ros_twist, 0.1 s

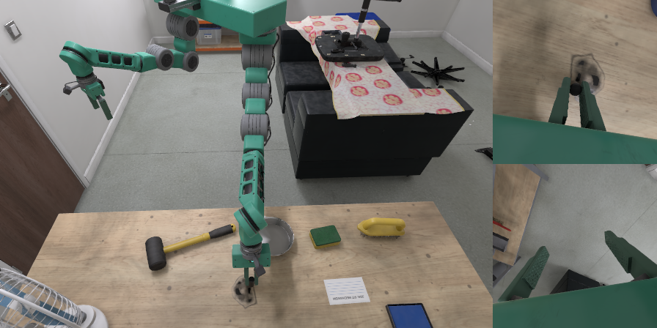R 520 -177 228, 0 0 -100, 0 -100 0, 104. L 571 719 30, 29 28 -91, 70 -72 0, 17. Base. Camera 801 918 908, -50 -47 -73, -68 74 -1

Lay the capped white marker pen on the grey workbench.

right_twist: {linear: {x: 0.000, y: 0.000, z: 0.000}, angular: {x: 0.00, y: 0.00, z: 0.00}}
right_gripper: {position: 0.104}
left_twist: {linear: {x: 0.002, y: -0.009, z: 0.173}, angular: {x: -0.09, y: 0.07, z: -0.09}}
left_gripper: {position: 0.000}
cmd_vel: {linear: {x: 0.000, y: 0.000}, angular: {z: 0.00}}
